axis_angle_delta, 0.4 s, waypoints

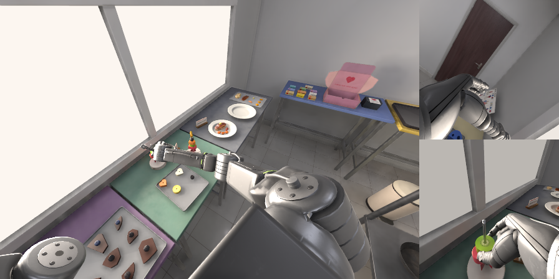R 706 -190 105, 52 38 -76, 59 -81 0, 17, tips 13 19 104, 12 60 105, 5 37 53, -8 35 47, -18 35 43. L 359 506 537, 68 70 -22, 72 -69 5, 81, tips 13 10 103, 18 -89 104, 3 -90 105, -11 -90 102, -24 -88 86. Base. Head -42 43. Camera 114 -56 691, 54 -49 -68, -68 -74 0

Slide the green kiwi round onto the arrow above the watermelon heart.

right position: 0.0 0.0 -0.1; rotation: 0.27 0.96 0.05 0.2; gripper: 2.5; thumb: 0.0 -0.8 0.0; index: 0.0 0.7 0.0; middle: 0.0 0.0 0.1; ring: 0.0 0.0 0.1; little: 0.0 0.0 0.1
left position: 0.1 0.0 0.0
base: 0.0 0.0 0.0
